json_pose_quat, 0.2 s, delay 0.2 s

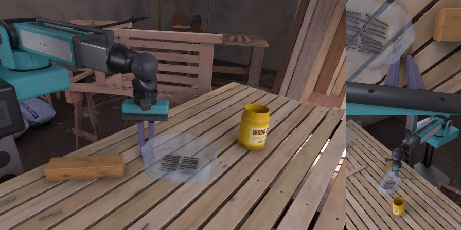R 124 -617 15, -1 1 -100, -64 77 1, 15. Camera -304 -1100 450, 68 60 -43, 67 -74 2
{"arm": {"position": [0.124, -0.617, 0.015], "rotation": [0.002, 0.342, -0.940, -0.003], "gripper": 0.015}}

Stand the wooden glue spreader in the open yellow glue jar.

{"arm": {"position": [0.150, -0.607, 0.073], "rotation": [0.020, 0.363, -0.932, 0.007], "gripper": 0.000}}
